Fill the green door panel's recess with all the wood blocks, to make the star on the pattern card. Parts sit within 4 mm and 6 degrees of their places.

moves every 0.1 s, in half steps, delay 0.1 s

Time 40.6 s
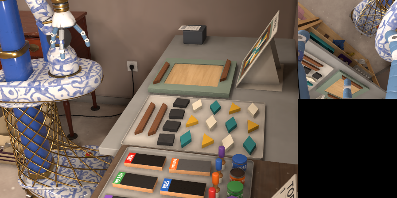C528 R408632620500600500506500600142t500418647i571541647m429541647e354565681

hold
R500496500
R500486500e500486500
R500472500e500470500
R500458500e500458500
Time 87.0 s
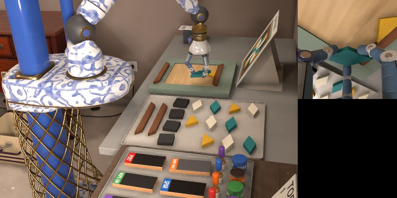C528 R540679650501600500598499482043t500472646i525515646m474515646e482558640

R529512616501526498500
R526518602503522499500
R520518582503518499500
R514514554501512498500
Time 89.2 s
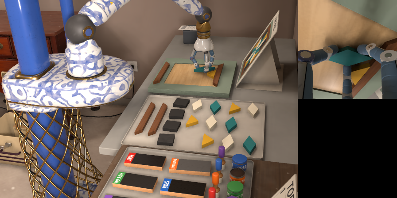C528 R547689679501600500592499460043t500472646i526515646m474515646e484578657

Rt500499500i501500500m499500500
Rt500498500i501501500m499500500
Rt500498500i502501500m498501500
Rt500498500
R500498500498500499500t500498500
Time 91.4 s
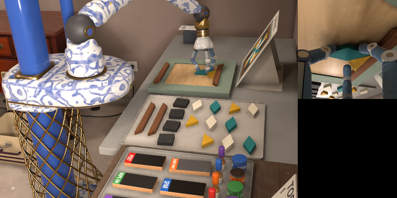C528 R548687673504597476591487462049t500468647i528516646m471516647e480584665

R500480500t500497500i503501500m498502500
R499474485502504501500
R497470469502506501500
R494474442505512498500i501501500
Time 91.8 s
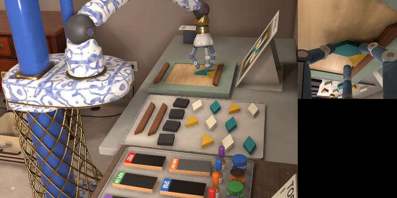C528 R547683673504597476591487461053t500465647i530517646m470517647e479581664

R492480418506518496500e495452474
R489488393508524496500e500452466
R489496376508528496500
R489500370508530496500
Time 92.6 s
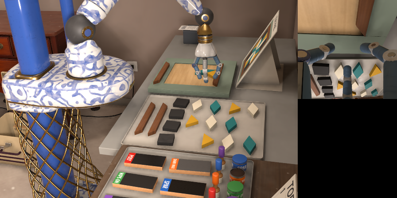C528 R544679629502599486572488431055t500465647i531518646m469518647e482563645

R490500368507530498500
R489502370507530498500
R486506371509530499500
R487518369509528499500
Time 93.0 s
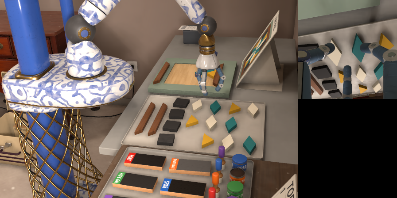C528 R542679602502600492555492417055t500465647i531518646m469518647e488559628

R490530372507528498500e533526418
R491530388506526500500e528530430
R492522412506520500500
R493514438504514500500
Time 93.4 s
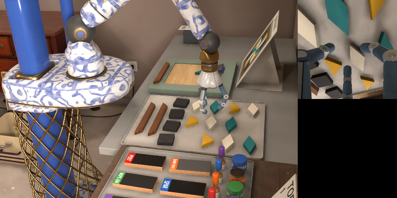C528 R540684575501600498537498407055t500465647i531518646m469518647e494563610

R496510460500508500500
R497504484500504500500
hold
R500498500
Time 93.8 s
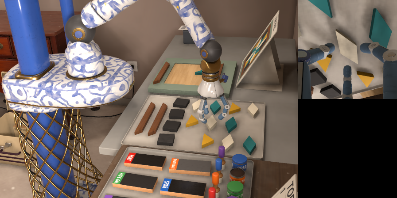C528 R539687566500600500530500405055t500465647i531518646m469518647e496566603

R500500500
R500502500
R500510500
R500518500498498499500
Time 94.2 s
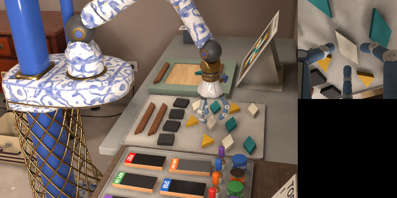C528 R539687566501600500530500404055t500465647i531518646m469518647e496566603

R500524500
R500524500500500500500
R500516500
R500508500t500503500i498499500m503498500
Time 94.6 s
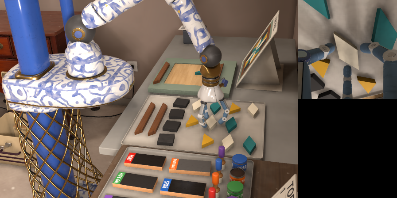C528 R539692566501600500530499405055t500465647i531518646m469518647e498569603

Rt500505500i496497500m505497500
Rt500505500
Rt500505500i496498500m505497500
Rt500505500i496498500m504497500
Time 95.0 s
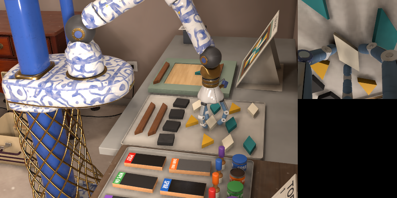C528 R539693566501600500530499405046t500470647i527516646m474515647e498569602

Rt500501500i499500500m501499500
Rt500503499i495497498m504498498
hold
R500498500t500504498i494496498m505498498
R498484499t500504499i495497499
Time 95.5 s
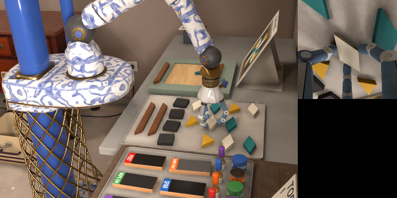C528 R539693566501600500530499405042t500472647i526515646m476514646e498569602

R499468502m505499499
R499460515500496500500
R501462530500488500500
R502466556500480500500
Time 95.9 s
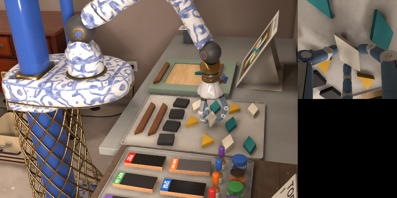C528 R539687567501600500531499405042t500472646i527516647m476514646e496565604

R502468580499472502500
R503472601499464502500
R503478617500460500500
R504488625500458500500
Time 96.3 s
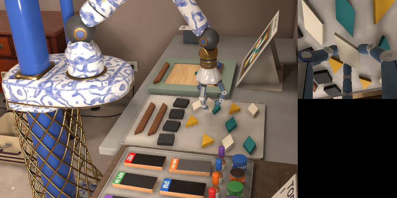C528 R540680583501600499549499413041t500473646i527516647m476514646e491559613

R506496628502456501500e483494562
R504500625501456503500e485500558
R504500625500456500500e484502554
R504500627500456500500e485504552
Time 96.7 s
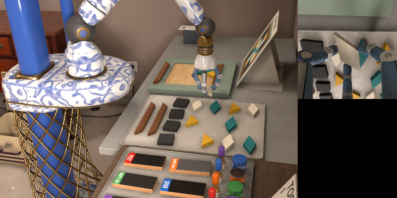C528 R540679610501600499574499433041t500473646i527516647m476514646e486556625

R504502627502456501500t500502499i495496498m504500499e487508551
R506508628502454501500
R506512622500456500500
R503516606500462500500
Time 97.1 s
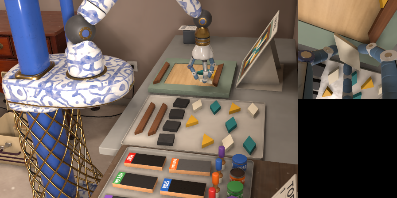C528 R541680637500600500592499461042t500472646i527515647m477514646e484558637

R502518586503470499500
R501516560503480499500
R501508537500488500500
R500504517500494500500
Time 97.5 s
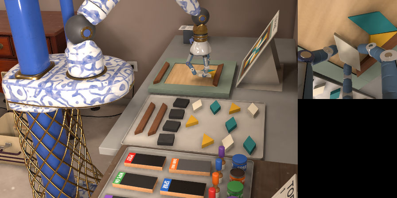C528 R541683656501600500599499483042t500472646i527515647m477514646e483563644

hold
hold
hold
R501508498500502500500
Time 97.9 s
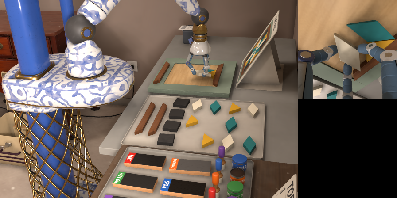C528 R541684658501600500599499486042t500472646i527515647m477514646e483564645

R501516496500504500500
R501520498
R501520498
R500514500
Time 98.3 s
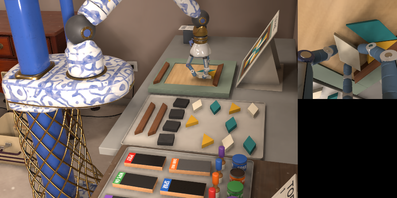C528 R541687658500600500599500484042t500472646i527515647m477514646e485566646

R500508500i495498499m502499500
Rt500501500i498499500m501500500
Rt500499500i501500500m500501500
Rt500498500i501500500m499501500
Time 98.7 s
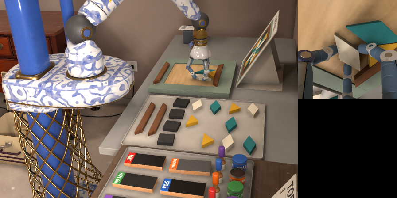C528 R541689658501600500599499484042t500472646i527516647m476514647e485568646

Rt500498500i502501500m498501500
Rt500497500i502501500m498501500
Rt500498500
Rt500498500i500500499m498501500
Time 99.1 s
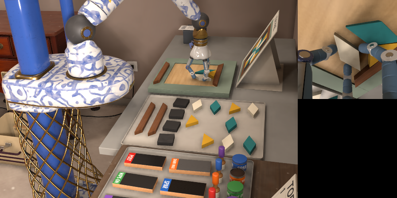C528 R541689658501600500599499484048t500469646i530517647m474515647e485567646

R499500497503500499500i499500500m498501500
R499498497512498490500
R497494497523498483500i499500500
R498490495527498480500m499500500
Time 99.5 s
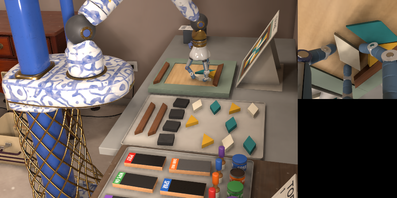C528 R541689658505600506599496485050t500468646i529517647m472516647e486566644

R500492496524498481500
R506494507513500488500
R513498518506500496500
R515500523
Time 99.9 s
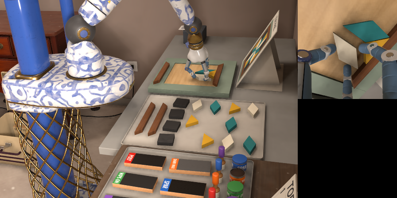C528 R542687659516597519598487484050t500468646i529517647m472516647e487560632

R516500519
R510500512
hold
hold
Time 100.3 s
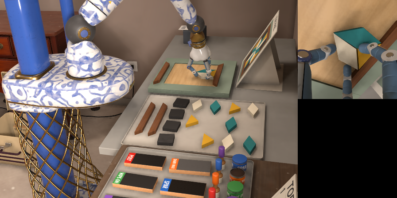C528 R545688662515597519598488484050t500468646i529516647m472516647e488562634

hold
R499494497501500498500
R499488497
R499482497
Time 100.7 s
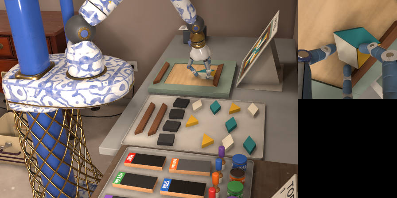C528 R545687662516597520598487484050t500468646i529516647m472516647e488562634

R497480497t500497500i502501500m498501500
R493474489497496501500t500491500i507504500m493504500
R488470476496494500500t500488500i510506500m490506500
R477474453496488500500
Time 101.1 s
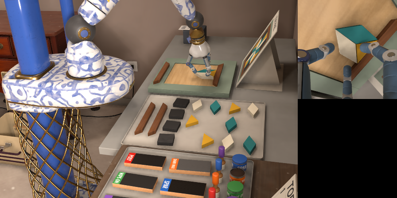C528 R544682660516597519598487486059t500462647i532519647m468519647e485558633

R468482432493484502500i505503500
R459490414490478503500
R453498403489474502500
R449500398489472502500
